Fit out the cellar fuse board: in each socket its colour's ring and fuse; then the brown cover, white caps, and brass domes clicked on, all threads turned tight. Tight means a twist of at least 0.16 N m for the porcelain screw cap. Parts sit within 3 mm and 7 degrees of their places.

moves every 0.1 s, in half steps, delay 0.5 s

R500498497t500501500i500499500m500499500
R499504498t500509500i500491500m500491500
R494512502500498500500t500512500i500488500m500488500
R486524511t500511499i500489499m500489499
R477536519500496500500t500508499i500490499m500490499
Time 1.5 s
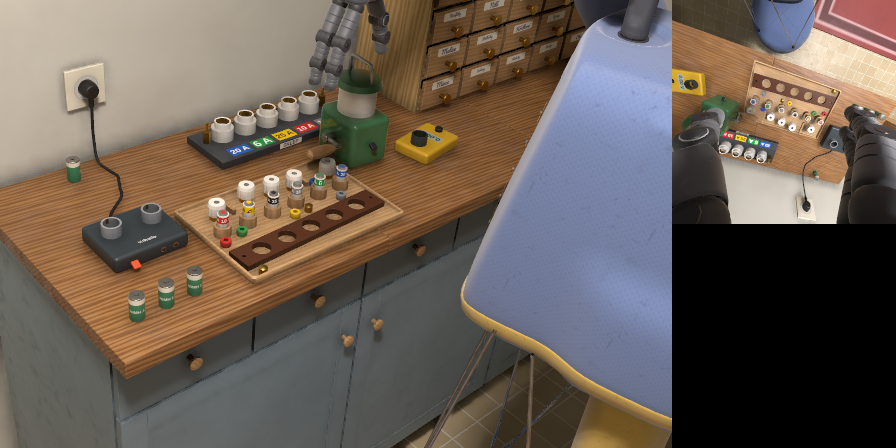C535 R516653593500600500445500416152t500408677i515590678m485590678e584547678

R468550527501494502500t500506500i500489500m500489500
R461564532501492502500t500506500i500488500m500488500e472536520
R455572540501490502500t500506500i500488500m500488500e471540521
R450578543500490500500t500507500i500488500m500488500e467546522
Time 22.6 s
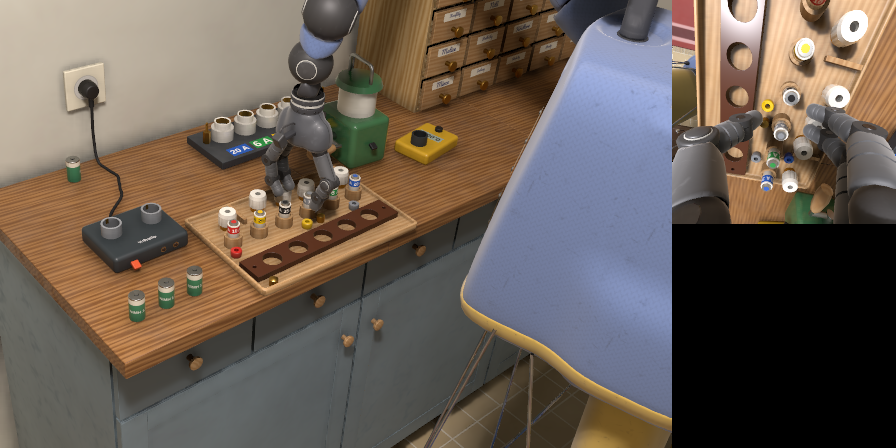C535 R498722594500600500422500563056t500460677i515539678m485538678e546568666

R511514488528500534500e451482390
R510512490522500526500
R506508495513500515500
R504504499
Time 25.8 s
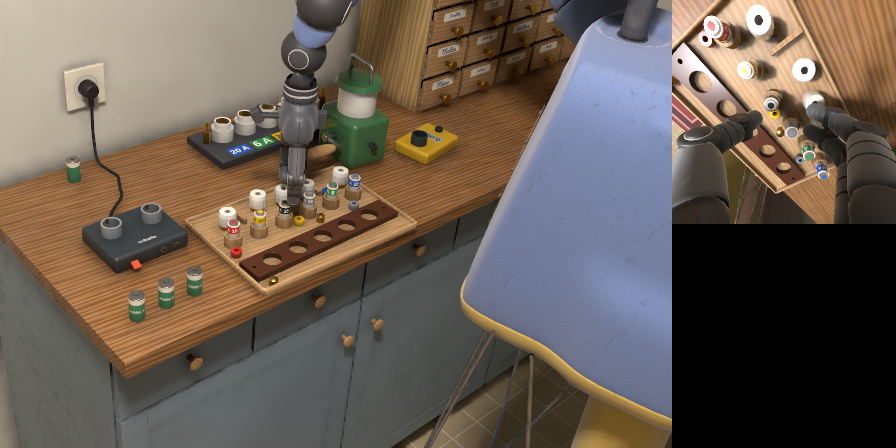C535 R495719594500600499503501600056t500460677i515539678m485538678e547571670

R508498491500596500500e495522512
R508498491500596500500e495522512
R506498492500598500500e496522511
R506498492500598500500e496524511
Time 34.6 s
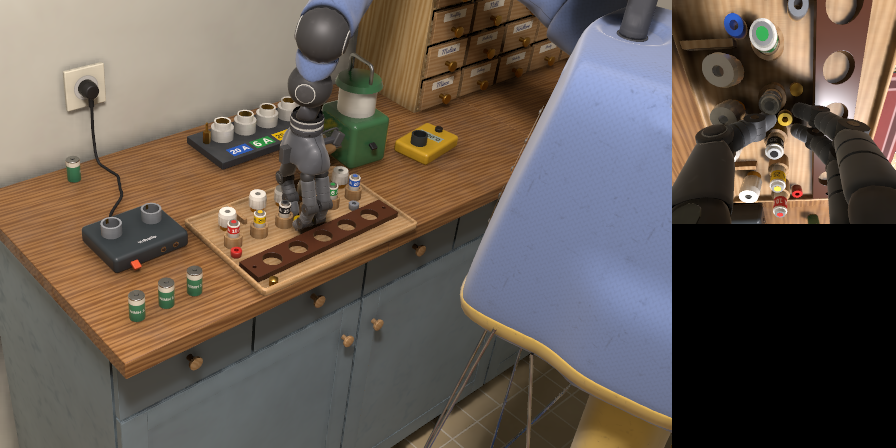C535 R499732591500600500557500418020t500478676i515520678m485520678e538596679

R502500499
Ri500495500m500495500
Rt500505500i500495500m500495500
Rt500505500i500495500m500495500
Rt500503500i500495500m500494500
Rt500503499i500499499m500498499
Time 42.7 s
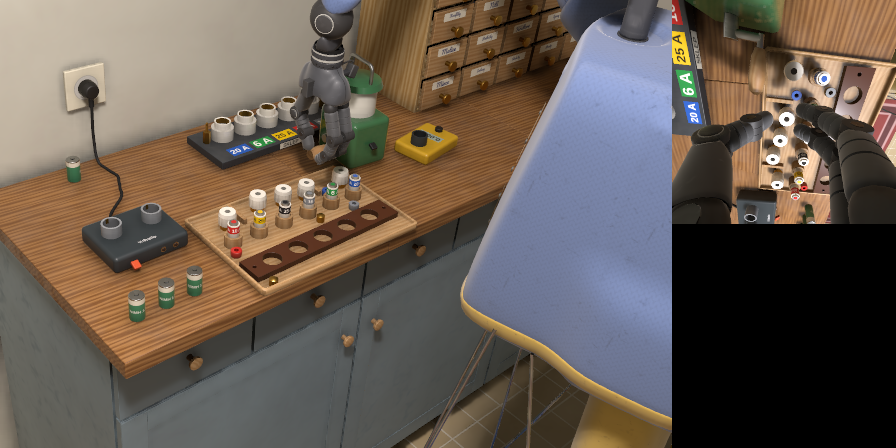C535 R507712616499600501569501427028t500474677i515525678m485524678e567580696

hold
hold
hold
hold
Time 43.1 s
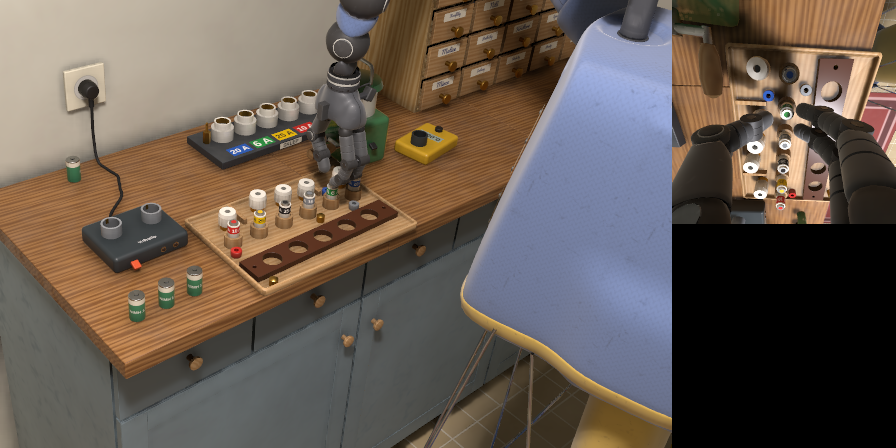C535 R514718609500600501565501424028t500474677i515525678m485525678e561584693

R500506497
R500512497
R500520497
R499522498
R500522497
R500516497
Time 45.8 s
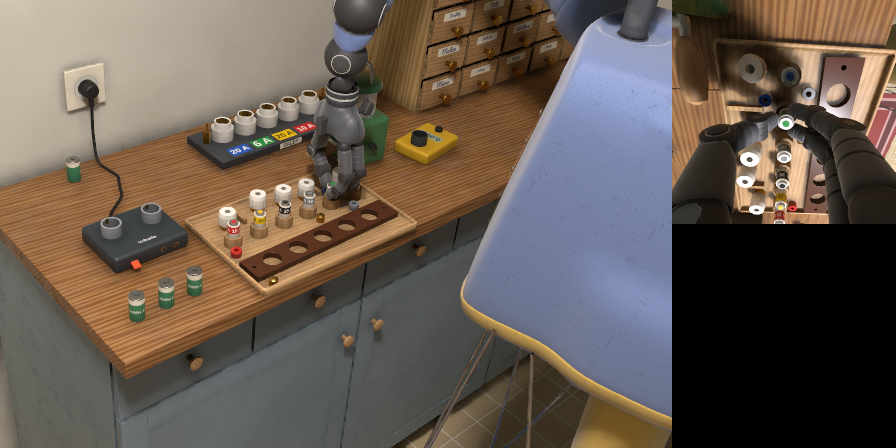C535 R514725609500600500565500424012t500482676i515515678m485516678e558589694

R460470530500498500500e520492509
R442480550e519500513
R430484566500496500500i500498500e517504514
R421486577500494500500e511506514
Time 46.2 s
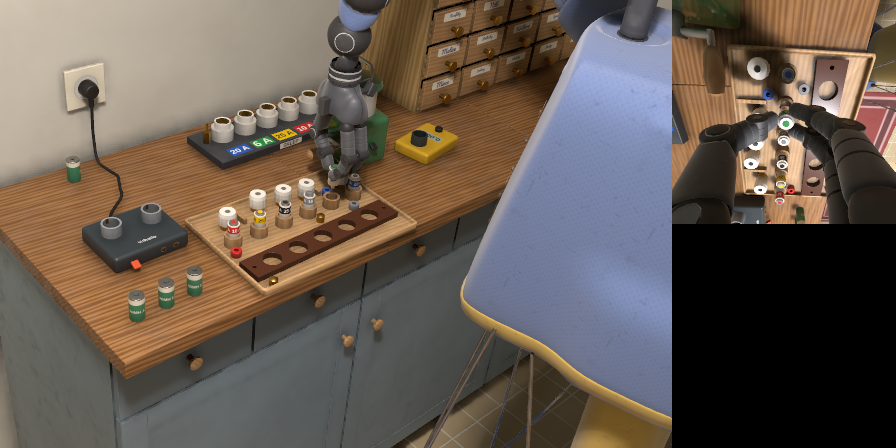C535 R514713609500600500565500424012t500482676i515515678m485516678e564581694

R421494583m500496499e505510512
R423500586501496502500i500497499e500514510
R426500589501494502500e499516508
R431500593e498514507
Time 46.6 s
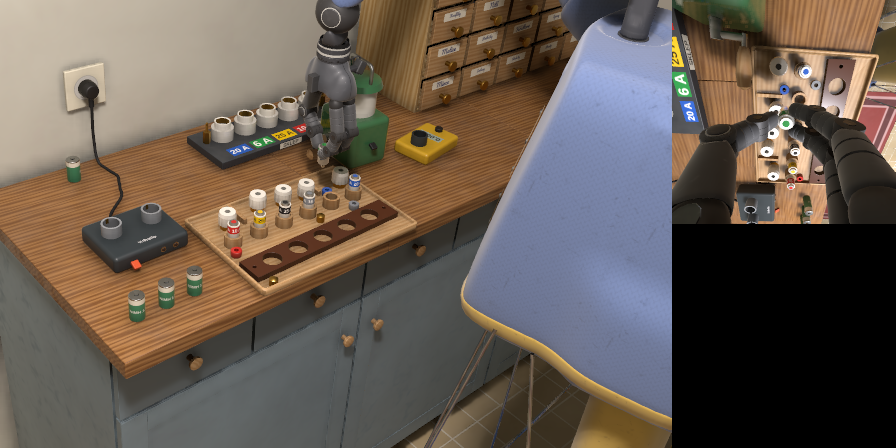C535 R506706616500600500566500424012t500482676i515515677m485517678e568578695

R435504594503496503500e495516507
R438508595503496503500e491518505
R441510592503496503500e487520503
R451510582501496502500e486520501
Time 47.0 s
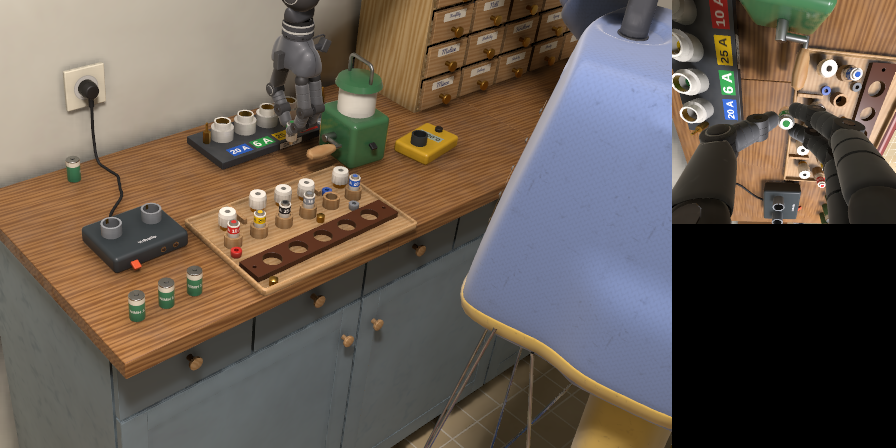C535 R489705633501600499568499427012t500482676i515515678m485517678e569579697

R464508563e487516500
R476506543503498503500
R486506524
R495506509t500503499i500498499
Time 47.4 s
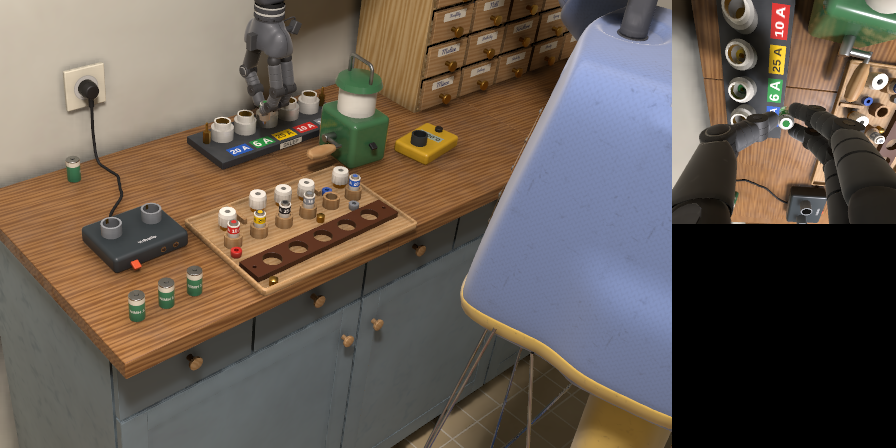C535 R475707653501600499571499429012t500482676i515515678m485517678e569582698

hold
hold
hold
hold
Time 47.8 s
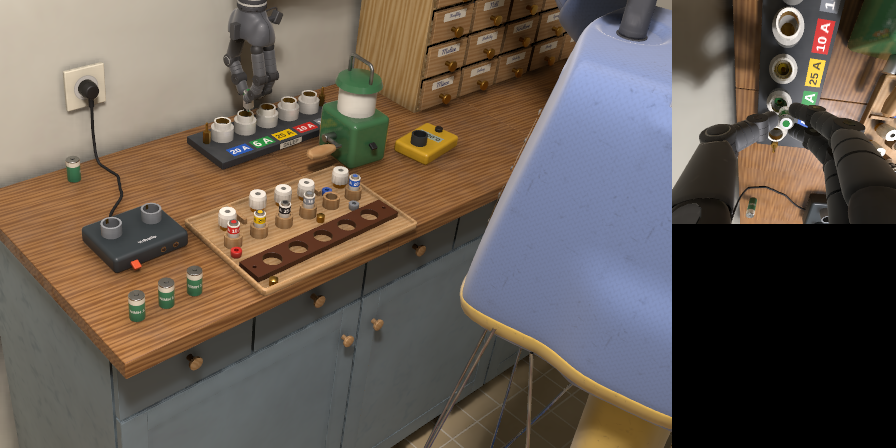C535 R467709668500600499572499431012t500482676i515515678m485516678e567584698

R500496497
hold
hold
hold
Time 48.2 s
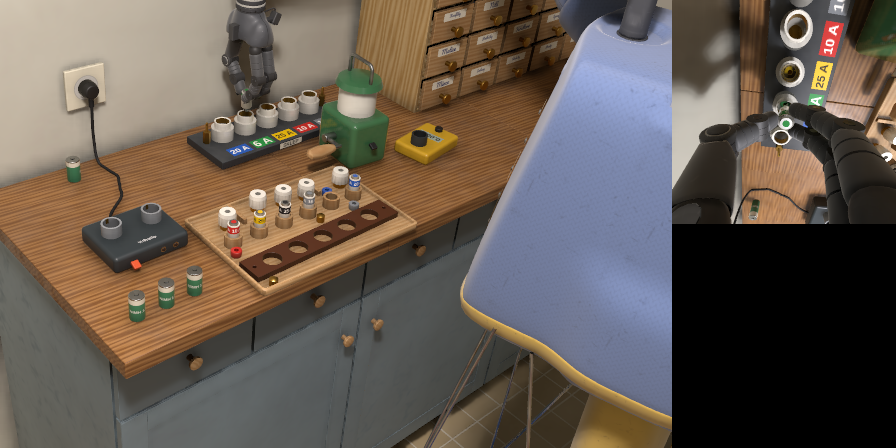C535 R466710670500600500572500431012t500482676i515515678m485516678e567585698

R500506497
R500516497
R500524497
R500526497
R500524497
R500520497
R500512497
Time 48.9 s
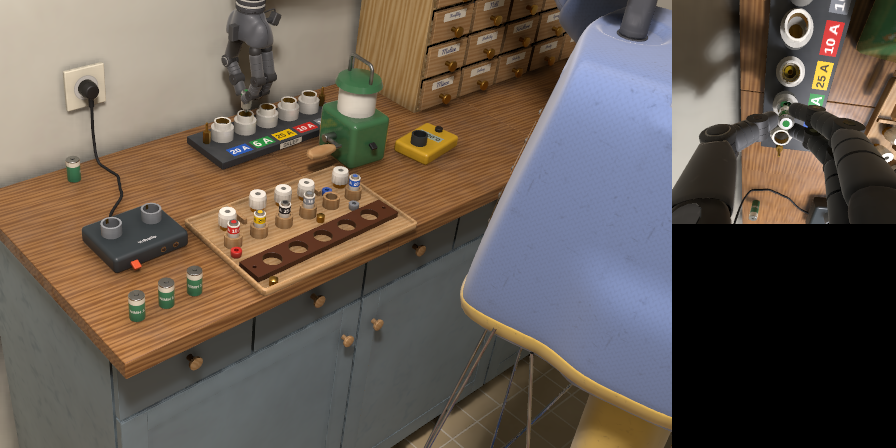C535 R466711670499600500572500431012t500482676i515515678m485516678e566585698

R500504497
hold
hold
Rt500501500i500499500m500498500
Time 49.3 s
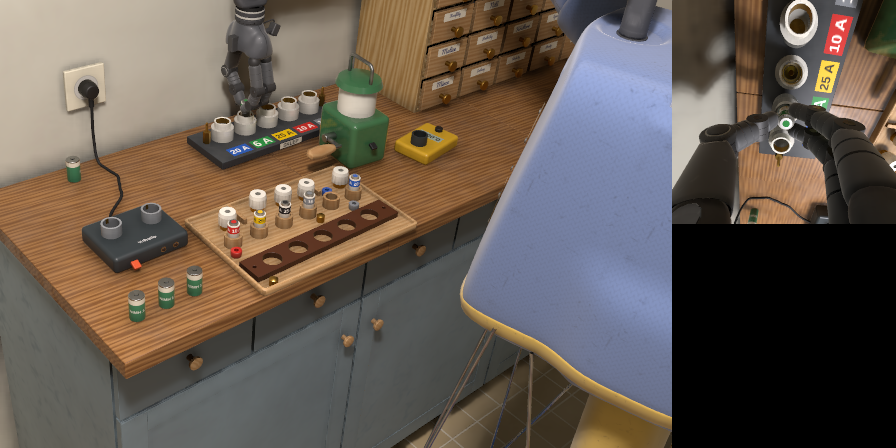C535 R466717670500600500572500431012t500482676i515515678m485516678e565590699

Rt500499500i500499500m500499500
Rt500499500i500502500m500502500
Rt500497500i500503500m500503500
Rt500496500i500505500m500504500
Rt500494500i500507500m500507500
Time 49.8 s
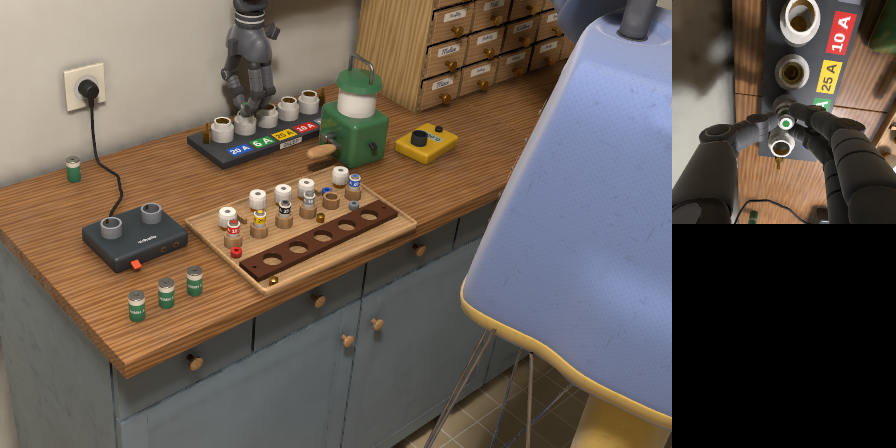C535 R466718670499600500572500431012t500482677i515515678m485517678e565590700

Ri500506500
hold
hold
Ri500501500m500500499
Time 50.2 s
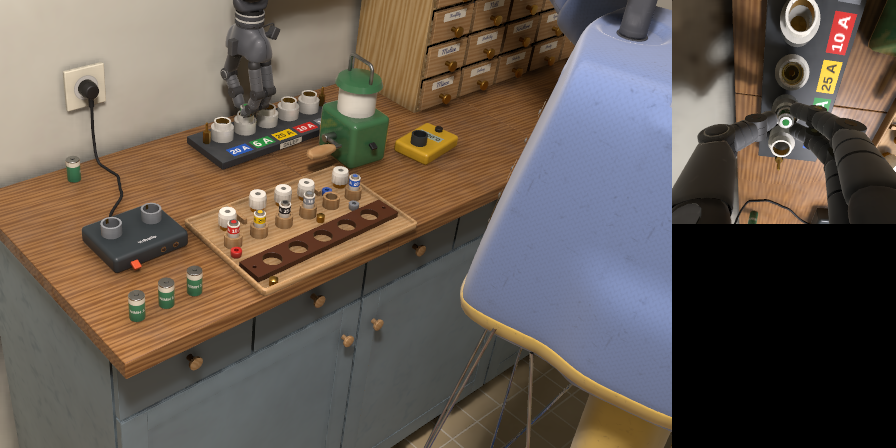C535 R466718670499600500572500431017t500479677i515517678m485519679e565590700

R500490497
R502476496
R502464493
R503458485e501478489
R506468467
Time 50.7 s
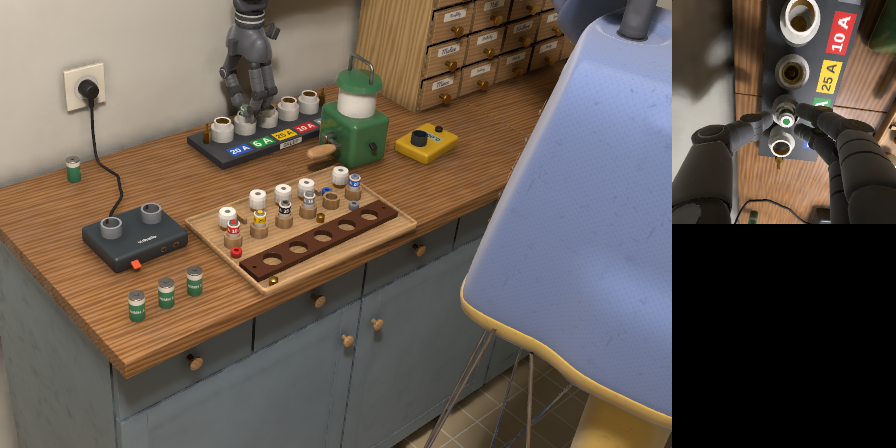C535 R466718670499600500572500431028t500474677i515524678m485525679e565590700

R510482437
R515496408
R518498387
R521498374e463496471
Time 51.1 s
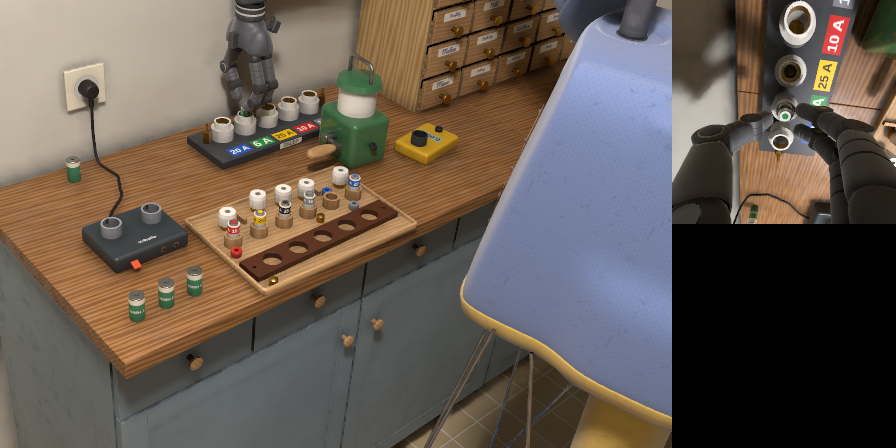C535 R466714669499600500572500431028t500474677i515524678m485524678e566588699

R522498369e458494465
R522498369e455498461
R522500369499500498500e454500460
R521500371
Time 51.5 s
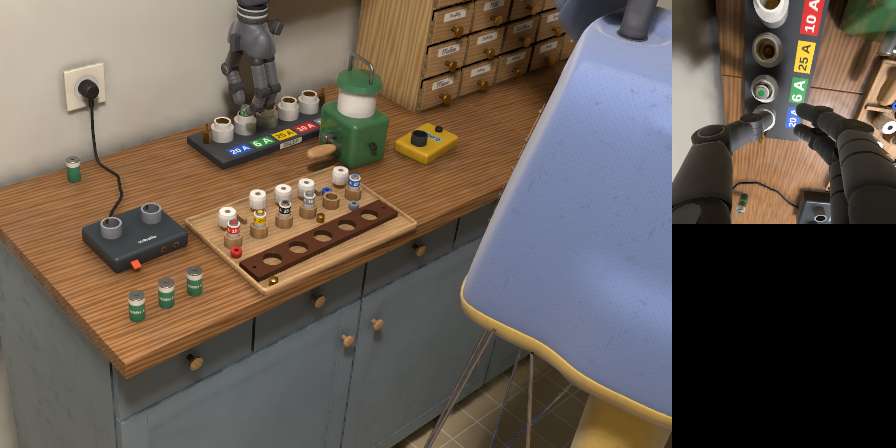C535 R469711652499600500572501431028t500474677i515524678m485524678e563585695

R520498370
R520502370
R520510370
R520522380e442514442
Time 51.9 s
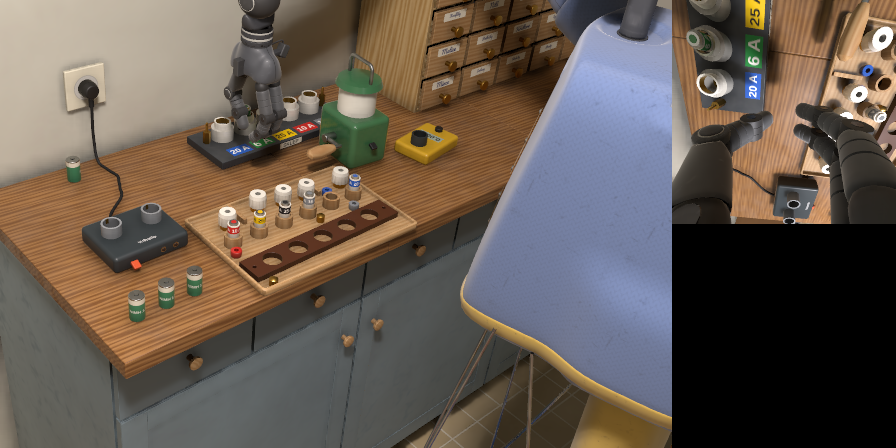C535 R473711628499600501572501431028t500474677i515524678m485524678e556583689

R517528395
R515528423
R509522454
R503512479
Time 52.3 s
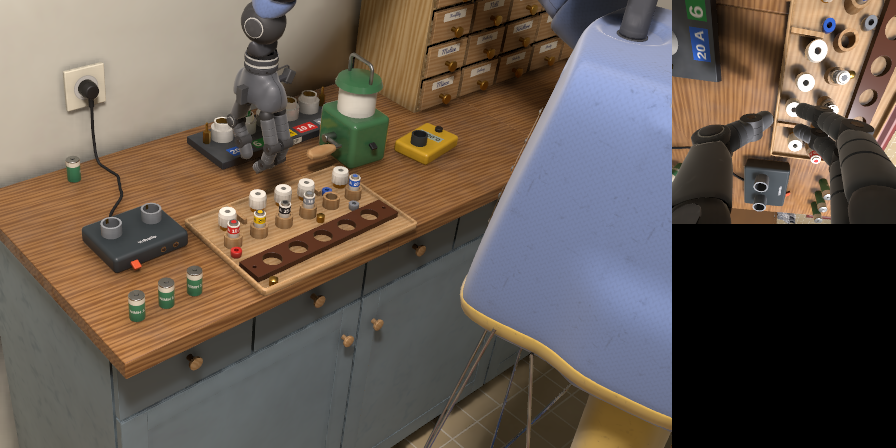C535 R477711601500600501572501431028t500474677i515524678m485524678e545583679

R501504492
hold
hold
hold
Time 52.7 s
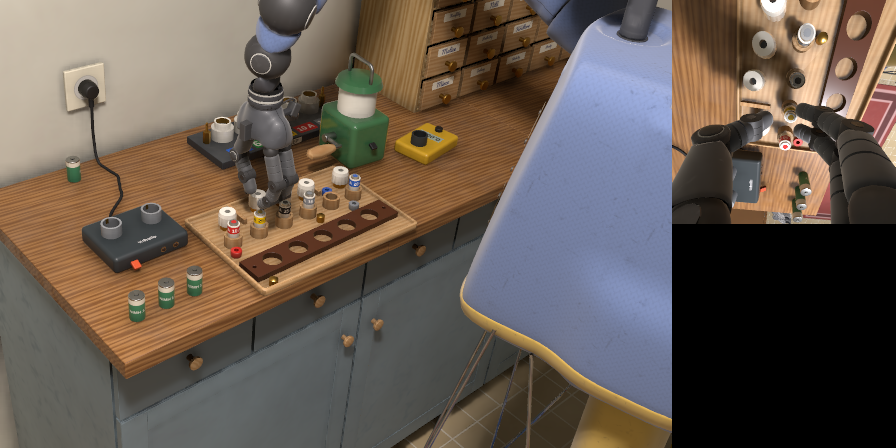C535 R480717582500600500572501431028t500474677i515524678m485524678e534586667

hold
hold
hold
R500506497
R501514494
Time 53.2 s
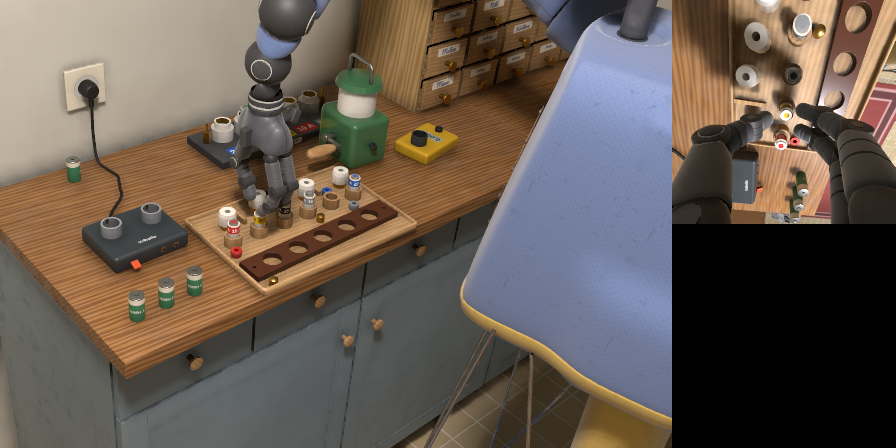C535 R480718581500600500572500431028t500474677i515524678m485524678e533587666

R501522494
R500524497
R500522497
R500518497
R502510499
R502504499
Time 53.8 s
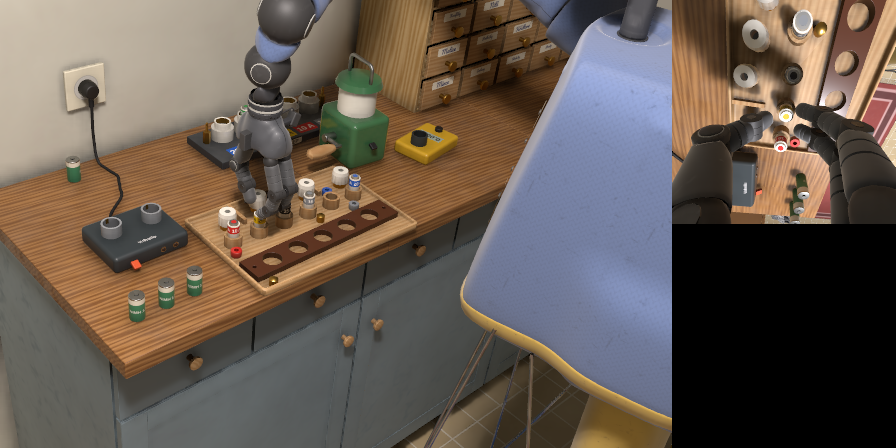C535 R481721580500600500572500431028t500474677i515524678m485524678e531589666

hold
R500500497
hold
hold
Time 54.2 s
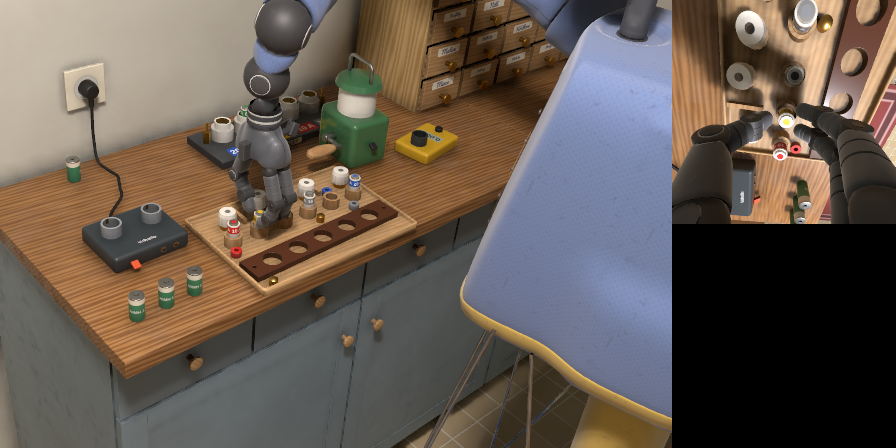C535 R480725580500600500572500431028t500474677i515524678m485524678e530592666

Rt500505500i500496500m500497500
Ri500495500m500496500
Rt500505500i500495500m500496500
Rt500505500i500495500m500496500
Rt500505500i500495500m500496500
Rt500505500i500495500m500496500
Rt500501500i500495500m500496500
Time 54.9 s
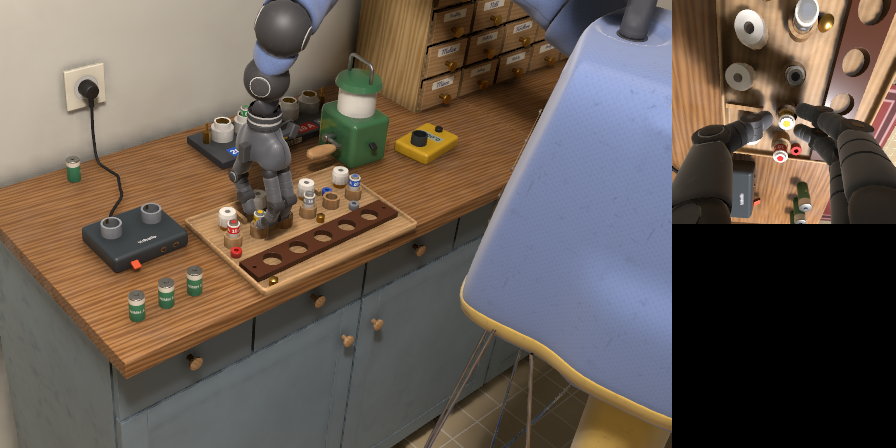C535 R480726580500600500572500431027t500475677i515524678m485524678e530592666

Rt500503499i500499499m500499500
R500496497t500505498i500498499m500498499
R500484497
R500464497t500505498i500496499m500497499
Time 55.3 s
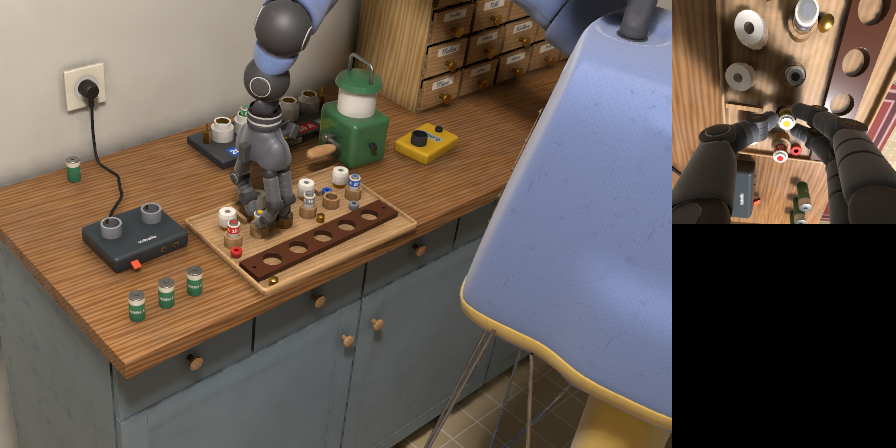C535 R480726580500600500572500431014t500482677i515517678m485519678e530592666

R503434497m500496499e522456498
R502410499e532440497
R500410513500496500500
R501430536502494499500
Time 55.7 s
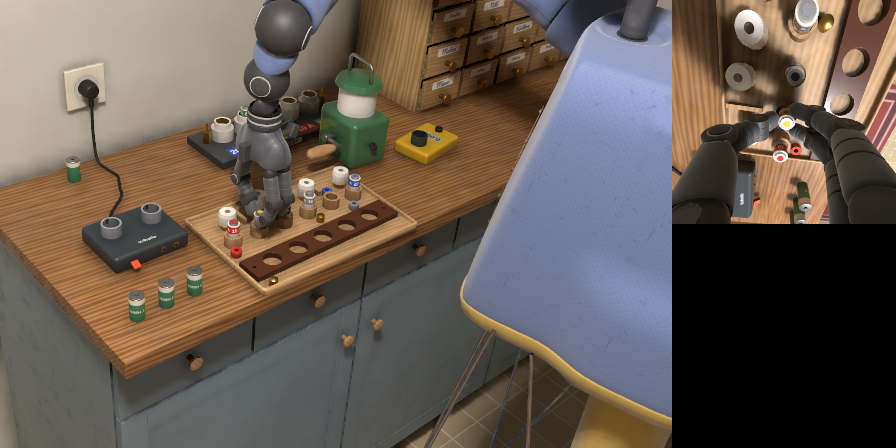C535 R480725580500600500572500431012t500483677i515516678m485518678e530592666

R499460571502490499500
R496482599500486500500
R495496618500480500500e560498567
R496498627500476500500e564496562
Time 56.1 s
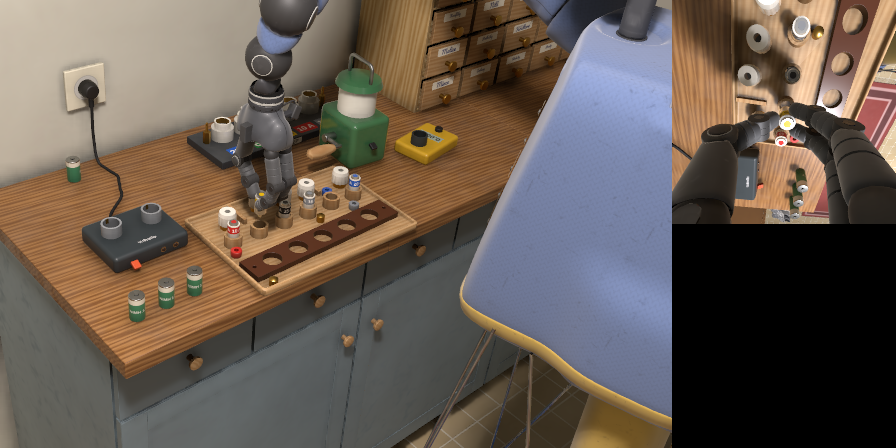C535 R481713581499600500572500431011t500483677i515516678m485518678e535584666

R496496627502472499500e564496559
R497496629502466499500e561500556
R496496627503462500500e559498550
R497498629501460502500e557498544
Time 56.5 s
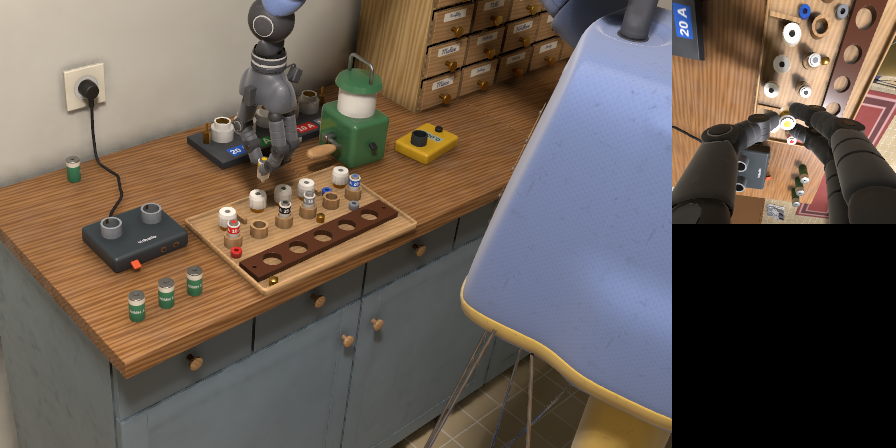C535 R480704594500600500577500436011t500483677i515516678m485518678e545578674

R496498627501462502500e554498538
R496496627503466500500
R497496629503472500500
R496496627503476500500
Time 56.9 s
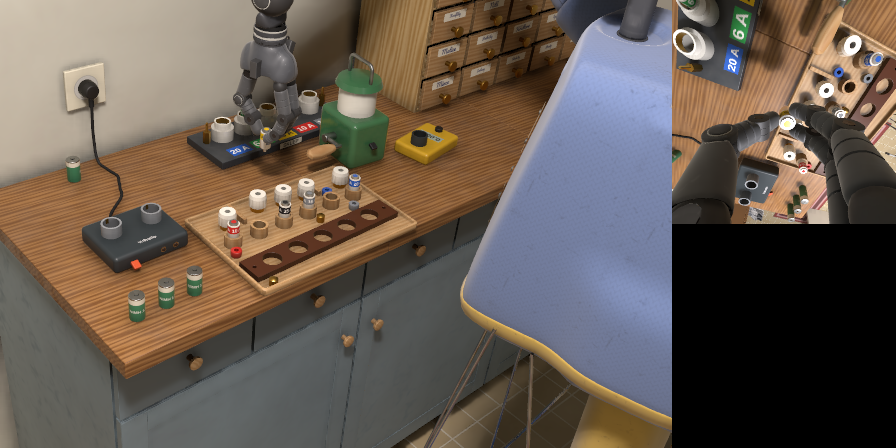C535 R479704622500600499588499453011t500483677i515516678m485518678e558577687

R497498616501482502500e532504523
R496500596501486502500e521506516
R498508564503490500500e511526522
R499518534503494500500e502546527
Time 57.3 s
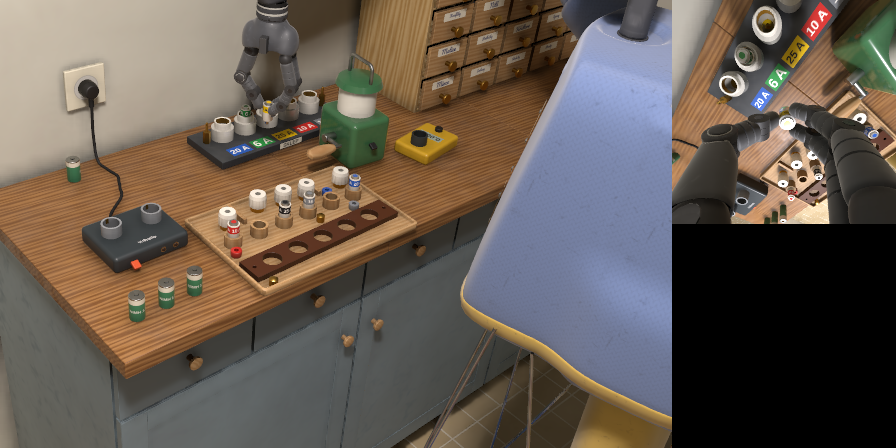C535 R478704653500600499598500481011t500483677i515516678m485518678e573577697

R499524511e497542521
R501524502
R501514494
R501506494
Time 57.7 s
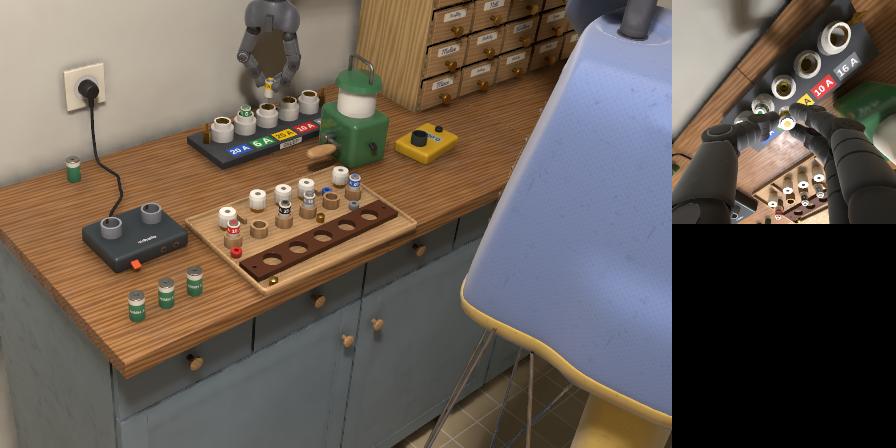C535 R477704674500600499600500493011t500483677i515516678m485518678e578577701

hold
hold
hold
hold
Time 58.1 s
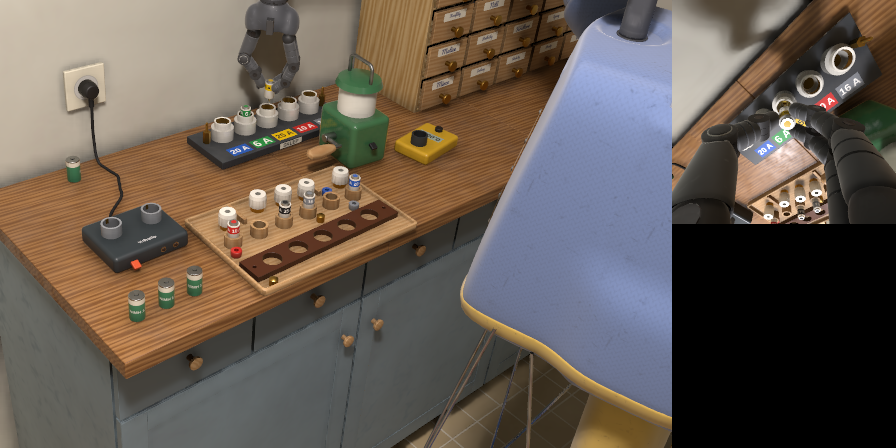C535 R477709680500600500600500495011t500483677i515516678m485518678e578584704

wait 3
R499506496
R499514496
R499524496
R500526497
R500524497
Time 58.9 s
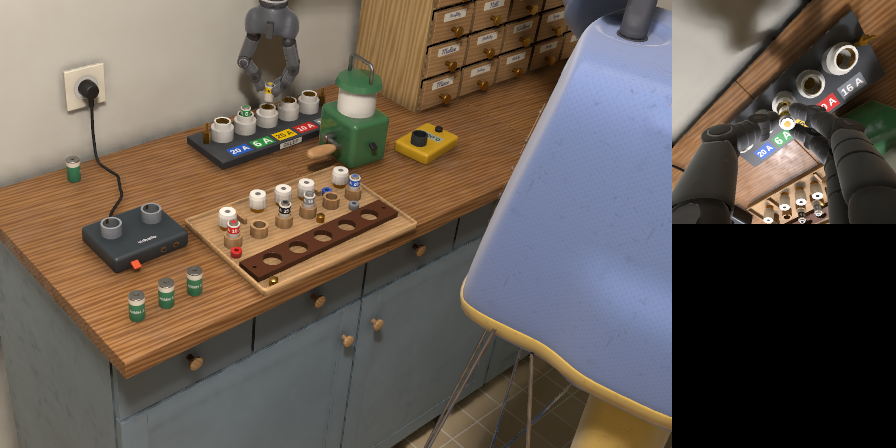C535 R477710679500600500600500495011t500483677i515516678m485518678e578585705

R500518497
R500510497
R500504497
hold
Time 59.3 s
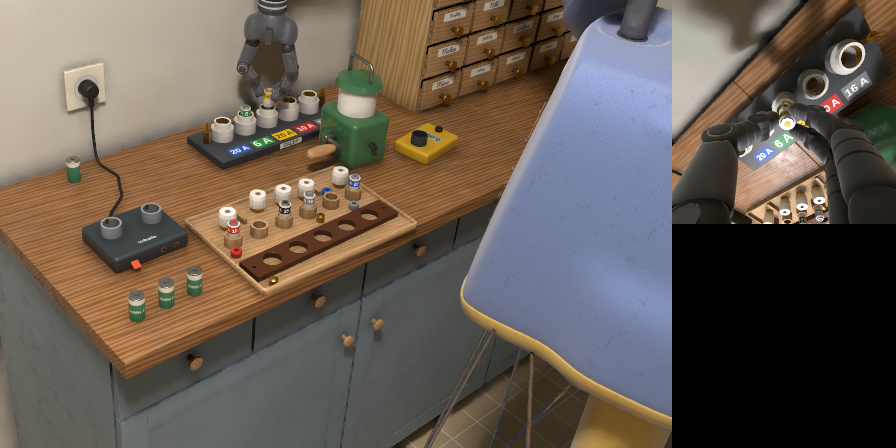C535 R477714679500600500600500495011t500483677i515516678m485518678e576587705

hold
hold
Rt500502499i500498499m500498499
Rt500499500i500499500m500499500
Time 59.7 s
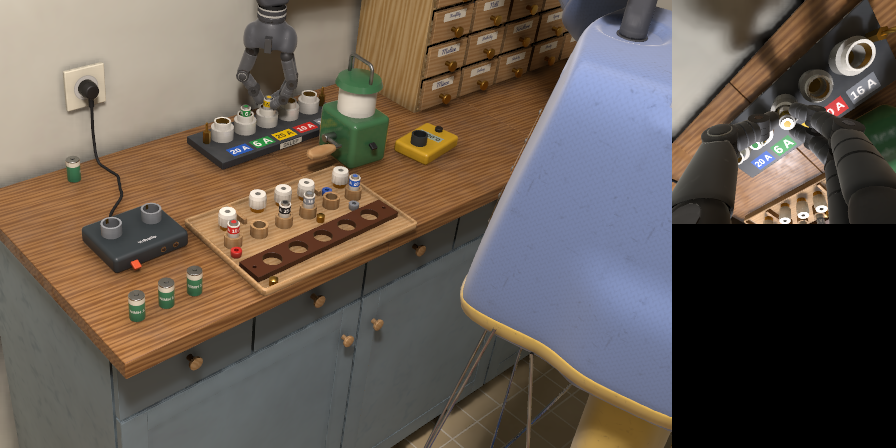C535 R477718679500600500600500495011t500483677i515516678m485518678e575590706

Rt500499500i500502500m500502500
Rt500498500i500503500m500503500
Rt500497500i500505500m500505500
Rt500495500i500505500m500505500
Rm500502500
Rm500499500
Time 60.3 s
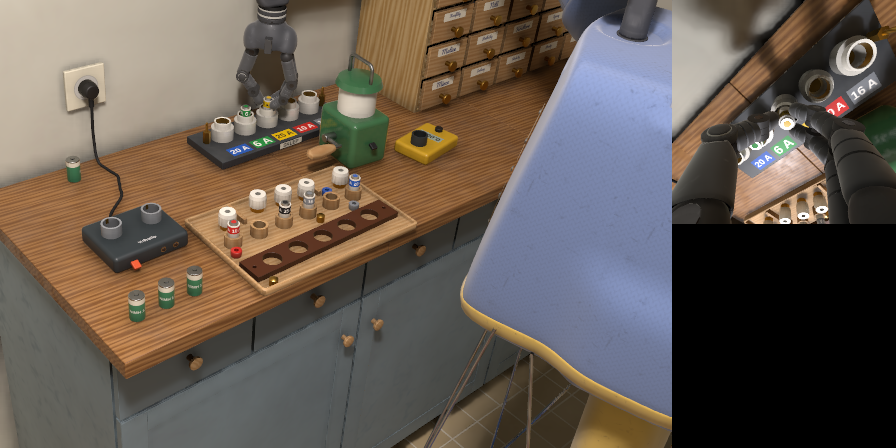C535 R477718679500600500600500495012t500482677i515516678m485518678e575590706

R500490497
R500476497m500499500
R502464493
R503458487
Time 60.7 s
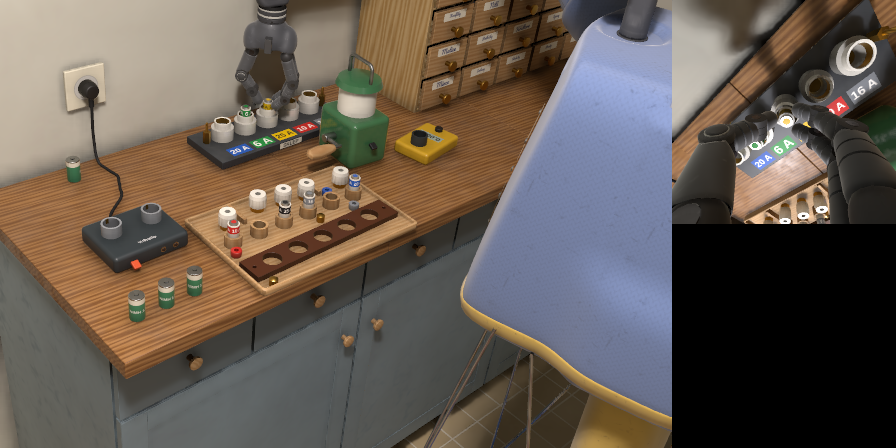C535 R477718679500600500600500495020t500479677i515520678m485523678e575590706

R502466467500498500500e495480488
R499482442500496500500
R497494412502494499500
R498500388502492499500
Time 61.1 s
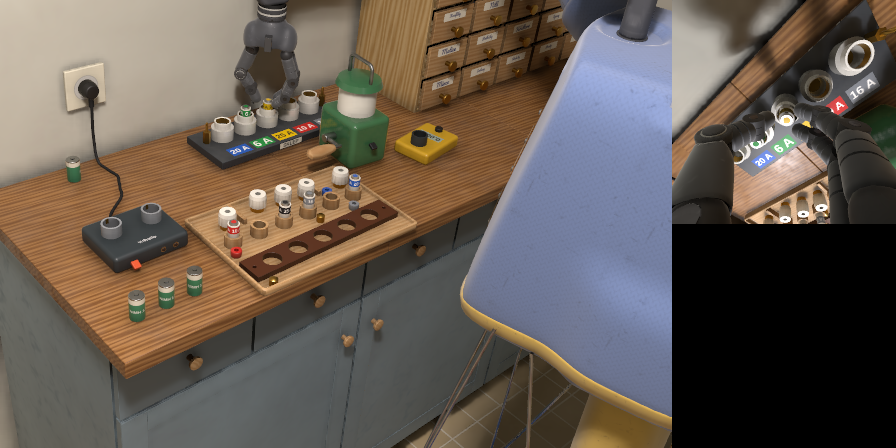C535 R477717679500600500600500495023t500477677i515522678m485522678e576589706

R497498373500488500500e452494467
R499498369500486500500e450496464
R499496369499484498500e447494458
R497498370499482498500e445496455
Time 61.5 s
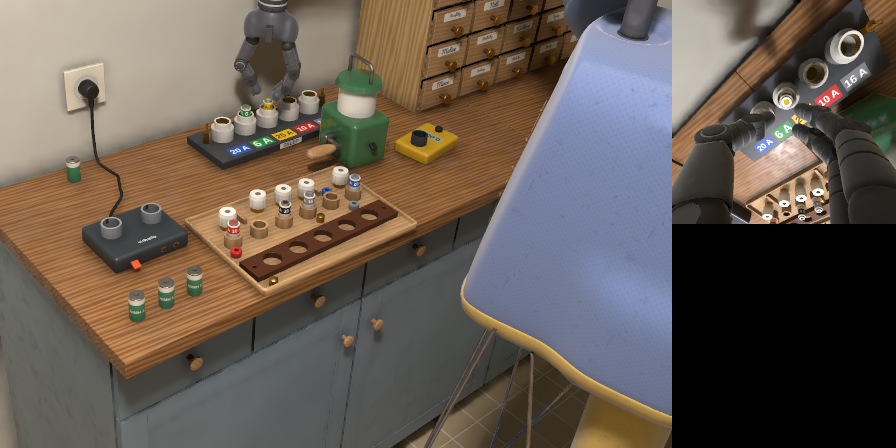C535 R477710671500600500600500497023t500477677i515522678m485522678e574584702

R496498372498478501500e444492450
R497498370498476501500
R498498372499476498500
R498498372499478498500
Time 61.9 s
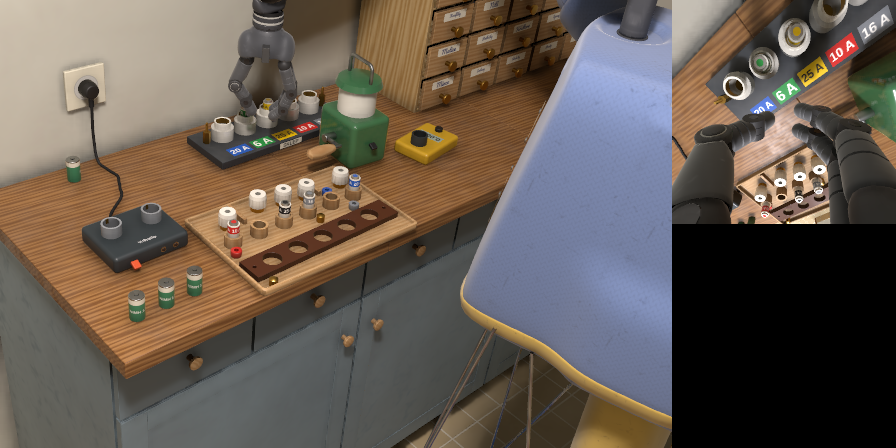C535 R476710648500600501600500505023t500477677i515522678m485522678e566582696

R497498370500480500500
R497498370498482501500e442498429
R499500369498484501500
R500500371500486500500
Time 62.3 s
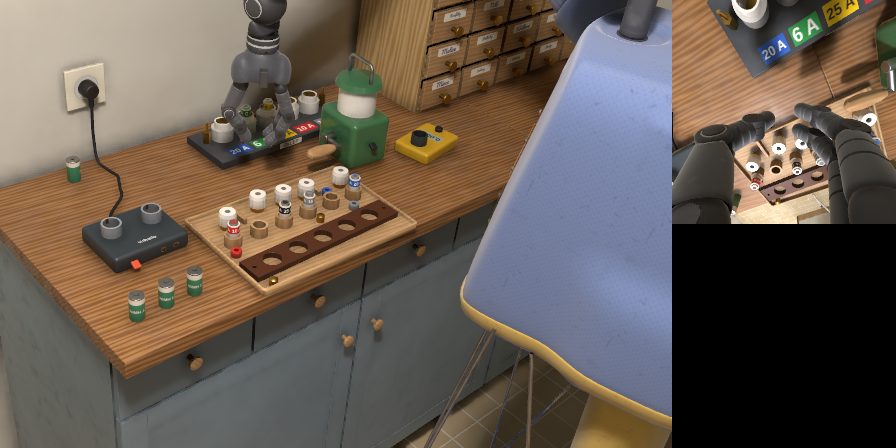C535 R476711618500600501598500522023t500477677i515522678m485522678e550580682

R498506378499490498500
R497518392499492498500
R497532417498494501500e456524446
R501544448498496501500
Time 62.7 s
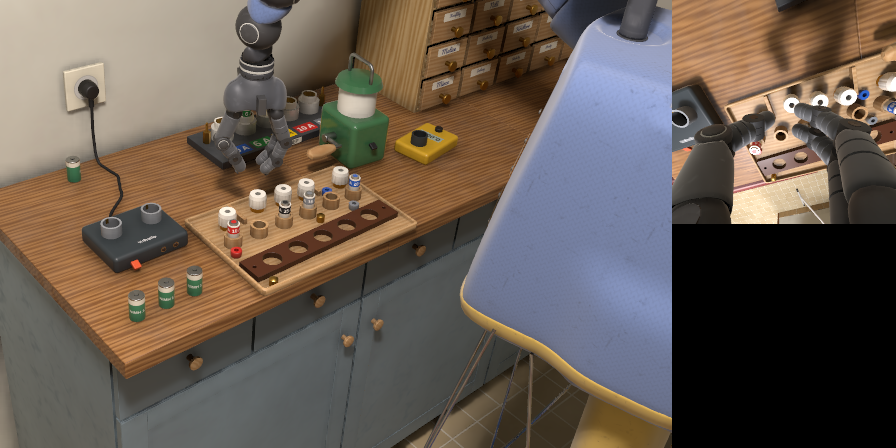C535 R475711595500600501594500534023t500477677i515522678m485522678e541579670

R501546473
R501542492
R500534497
R502526499
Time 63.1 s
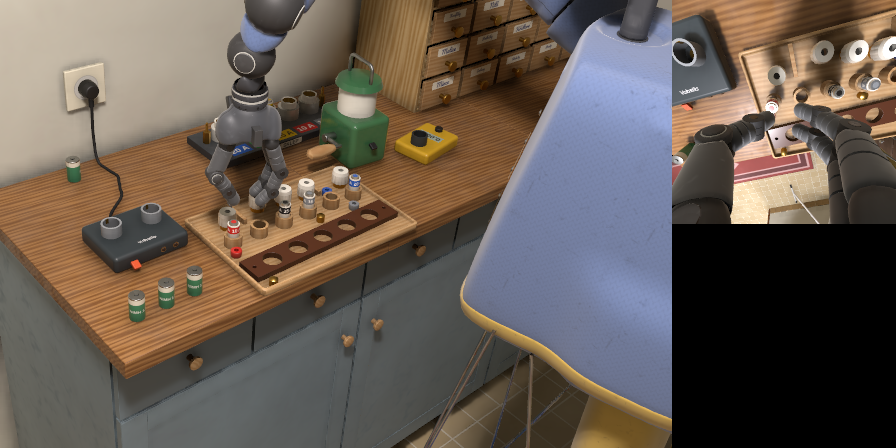C535 R475712570500600501591499541023t500477677i515522678m485522678e529581653

R502518499
R502508499
R500502497
hold
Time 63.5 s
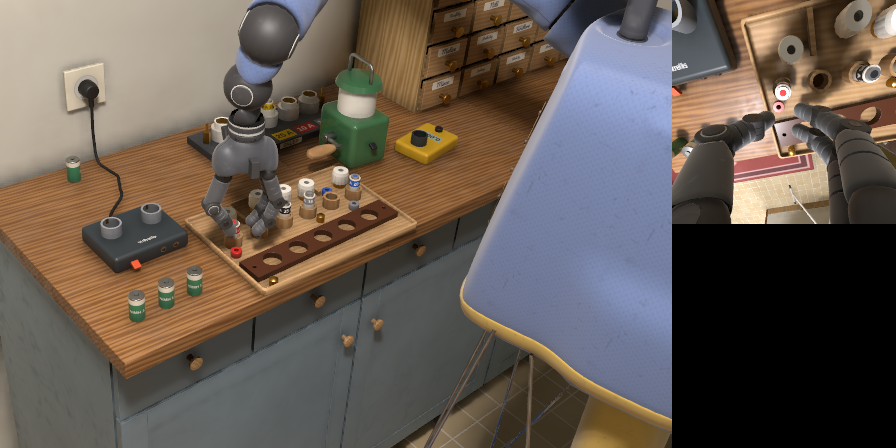C535 R474722563500600500590500543023t500477677i515522678m485522678e523586648

hold
hold
hold
hold
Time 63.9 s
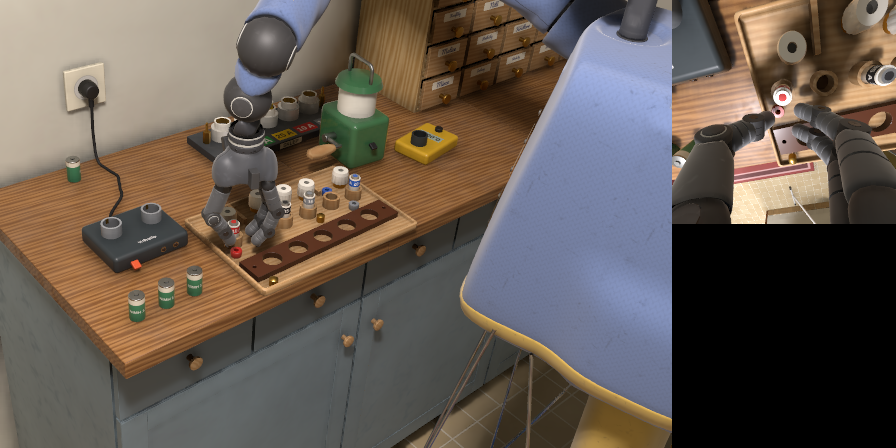C535 R474726563500600500590500543023t500477677i515522678m485522678e521590648

R500500497503500495500t500501500i500498500m500498500
R497504497507500486500
R495508494511500478500
R494508492512500474500t500501500
R494508492512500477500
R496506495510500481500
R499502496
